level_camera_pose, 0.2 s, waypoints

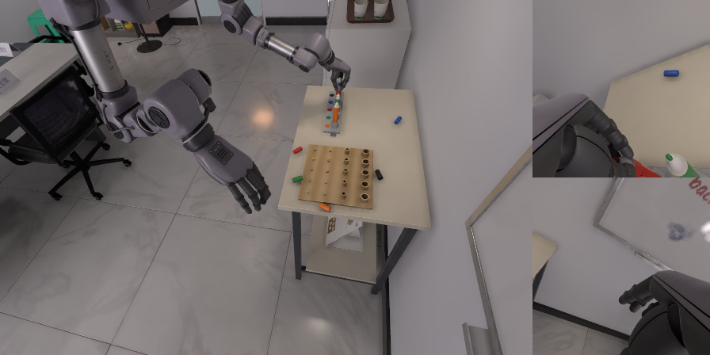R -104 492 384, 0 100 0, 87 0 -49, 96, tips 15 -12 123, 26 105 124, 5 106 125, -16 106 122, -40 102 103. L 237 716 1058, -1 100 1, -95 -1 -31, 4, tips 15 -37 124, 21 -56 126, 5 -57 125, -11 -40 59, -27 -38 54. Base. Camera 849, -8 77 63, 100 10 0
R474623346500600500587500451096t500500500i500500500m500500500r500500500l500500500 L559679515499600501405499469004t500500500i500500500m500500500r500500500l500500500 B500500500

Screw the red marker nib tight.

R474623346500600499586500450096 L559679515500600500401500516000t501486495i499509497m500506497r500499499l500499499
